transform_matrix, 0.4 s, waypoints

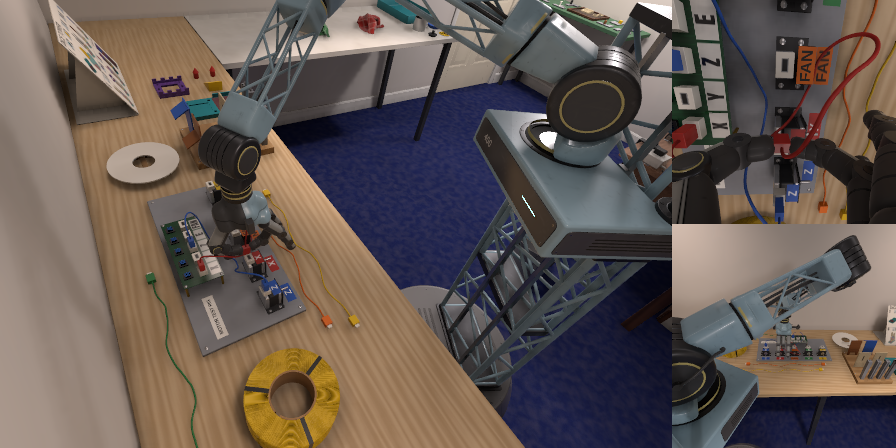R 687 31 78, -6 -1 -100, -89 -44 6, 13, tips 0 -22 157, 30 97 175, 0 15 161, -30 98 175. Base. Camera 601 589 762, -14 -68 -72, -99 7 12
matrix: 0.445 -0.894 -0.057 0.687 -0.896 -0.445 -0.010 0.031 -0.016 0.056 -0.998 0.078; gripper: 0.013; thumb: 0.000 -0.022 0.157; index: 0.030 0.097 0.175; middle: 0.000 0.015 0.161; ring: -0.030 0.098 0.175
base: 0.000 0.000 0.000

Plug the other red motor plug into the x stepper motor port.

matrix: 0.445 -0.894 -0.057 0.687 -0.895 -0.445 -0.010 0.032 -0.016 0.056 -0.998 0.080; gripper: 0.000; thumb: 0.000 -0.016 0.155; index: 0.030 0.095 0.175; middle: 0.000 0.005 0.156; ring: -0.030 0.096 0.176
